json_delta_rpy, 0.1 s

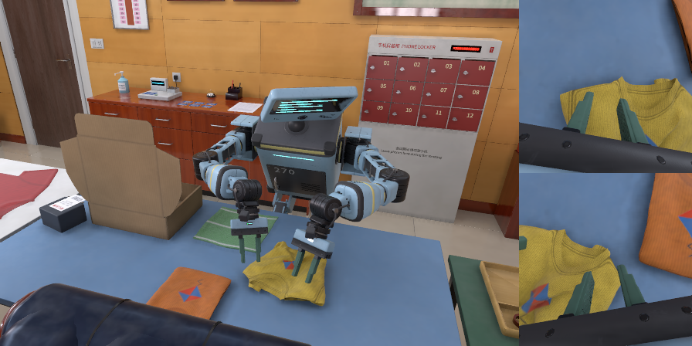R 713 -2 835, 44 21 -87, 43 -90 0, 35. L 739 164 835, 47 -18 -87, -37 -93 -1, 36. Base. Camera 1581 301 1536, -87 -28 -41, -31 95 1

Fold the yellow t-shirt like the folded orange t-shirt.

{"left": {"rotation": {"roll": -0.2, "pitch": 0.0, "yaw": 0.1}}}
